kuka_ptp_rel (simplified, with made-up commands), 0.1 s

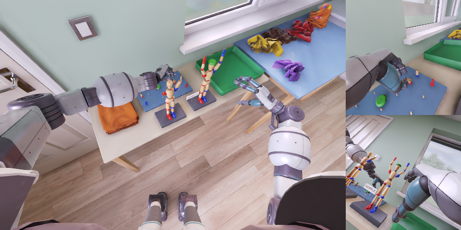R joints 9 20 21 88 116 -70 -89, 590 -353 894, 56 66 -50, 33 38 86, 119, tips 21 -14 152, 30 130 154, 6 130 154. L joints 62 33 -82 85 5 -33 97, 781 18 794, 23 -42 -87, -97 -4 -24, 20, tips 22 -39 152, 34 -79 154, 9 -81 153. Torso joints 547. Base. Camera 121 1 1508, 47 0 -88, 1 -100 0

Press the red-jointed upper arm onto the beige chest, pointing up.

R: PTP_REL {A1 -0.03, A2 -0.01, A3 0.00, A4 0.06, A5 -0.01, A6 0.02, A7 0.01}
L: PTP_REL {A1 -0.42, A2 -0.64, A3 0.25, A4 -1.00, A5 -0.48, A6 0.43, A7 0.03}
L: GRIP(19.6)
L: SET_middle({middle_x 0.0, middle_y -0.8, middle_z 1.2})
